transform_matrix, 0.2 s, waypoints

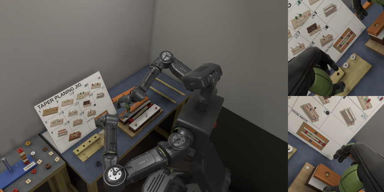R 477 2 119, -1 0 -100, 98 -20 -2, 67, tips 16 5 124, 24 88 125, 7 87 125, -10 40 67, -22 39 59. L 471 199 137, 0 0 -100, -87 50 0, 17, tips 15 -25 124, 15 -68 125, 6 -44 75, -10 -40 66, -22 -39 60. Base. Camera -57 858 1204, 31 -66 -68, -87 -48 7
right matrix: 0.204 0.979 -0.015 0.477 0.979 -0.204 0.004 0.002 0.001 -0.015 -1.000 0.119; gripper: 0.067; thumb: 0.016 0.005 0.124; index: 0.024 0.088 0.125; middle: 0.007 0.087 0.125; ring: -0.010 0.040 0.067; little: -0.022 0.039 0.059
left matrix: -0.501 -0.865 0.003 0.471 -0.865 0.501 -0.004 0.199 0.002 -0.004 -1.000 0.137; gripper: 0.017; thumb: 0.015 -0.025 0.124; index: 0.015 -0.068 0.125; middle: 0.006 -0.044 0.075; ring: -0.010 -0.040 0.066; little: -0.022 -0.039 0.060
base: 0.000 0.000 0.000

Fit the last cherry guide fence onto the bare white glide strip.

right matrix: 0.221 0.975 -0.016 0.491 0.975 -0.221 0.003 -0.024 0.000 -0.016 -1.000 0.130; gripper: 0.059; thumb: 0.016 0.010 0.125; index: 0.024 0.083 0.125; middle: 0.007 0.083 0.125; little: -0.021 0.039 0.059
left matrix: -0.501 -0.865 0.005 0.469 -0.866 0.501 -0.004 0.199 0.001 -0.006 -1.000 0.138; thumb: 0.015 -0.024 0.124; index: 0.015 -0.069 0.125; ring: -0.010 -0.040 0.065; little: -0.021 -0.039 0.060
